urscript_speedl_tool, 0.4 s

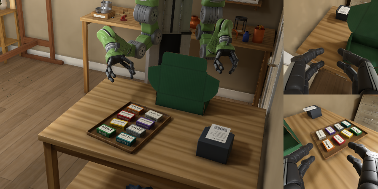R -57 666 1454, 39 53 -75, -89 0 -46, 84, tips 18 -50 147, 18 50 147, -18 50 147, -18 -50 147. L 453 646 1538, -2 65 -76, -100 0 2, 31, tips 18 23 147, 18 -24 147, -18 -24 147, -18 24 147. Base. Camera 808, 2 46 89, 100 -5 0

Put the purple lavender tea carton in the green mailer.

speedl(in_tool([0.052, -0.001, 0.131, 0.16, -0.18, -0.14]), a=5) # right
rq_move(129) # right
set_thumb([0.000, 0.031, -0.001]) # right
set_index([0.000, -0.027, 0.000]) # right
set_middle([0.000, -0.027, 0.000]) # right
set_ring([0.000, 0.027, 0.000]) # right
speedl(in_tool([0.000, 0.000, -0.001, 0.00, 0.00, 0.00]), a=5) # left
rq_move(192) # left
set_thumb([0.000, 0.000, 0.000]) # left
set_index([0.000, 0.000, 0.000]) # left
set_middle([0.000, 0.000, 0.000]) # left
set_ring([0.000, 0.000, 0.000]) # left
set_base([0.000, 0.000, 0.000])
